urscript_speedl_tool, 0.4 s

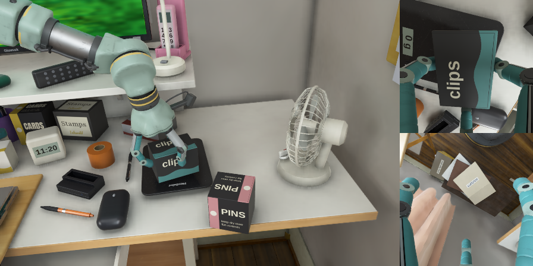R 81 236 31, 0 100 0, -12 0 99, 142, tips 0 -82 147, 71 41 147, -71 41 147. L -107 415 615, 14 98 16, 77 -1 -63, 73, tips 0 45 146, 41 -24 147, -36 -21 146. Camera 503, -4 51 86, 100 7 0

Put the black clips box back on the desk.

speedl(in_tool([0.000, 0.000, 0.000, 0.00, 0.00, 0.00]), a=5) # right
rq_move(0) # right
set_thumb([0.000, 0.000, 0.000]) # right
set_index([0.000, 0.000, 0.000]) # right
set_middle([0.000, 0.000, 0.000]) # right
speedl(in_tool([0.000, 0.002, 0.001, 0.00, 0.00, 0.00]), a=5) # left
rq_move(150) # left
set_thumb([0.000, 0.000, 0.000]) # left
set_index([0.000, 0.003, 0.000]) # left
set_middle([-0.002, 0.003, 0.000]) # left
